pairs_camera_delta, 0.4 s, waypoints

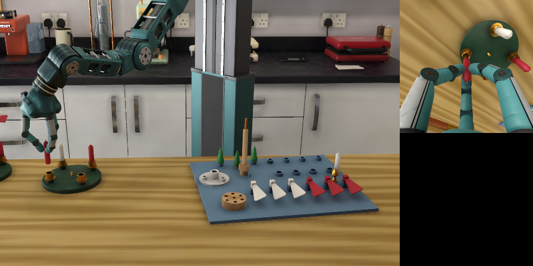R -411 36 1271, 0 94 35, 97 -8 22, 9, tips 0 -12 152, 11 7 151, -11 6 152. Base. Camera 600, 1 -94 -35

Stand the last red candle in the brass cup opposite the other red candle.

position x=+0 y=+19 z=+6 rotation rx=-0.5 ry=+0.2 rz=-0.5 grip=-9 thumb thumb_x=+0 thumb_y=+13 thumb_z=-7 index index_x=-17 index_y=-10 index_z=-10 middle middle_x=+17 middle_y=-10 middle_z=-11 | base forward=+0 left=+0 turn_left=+0.0
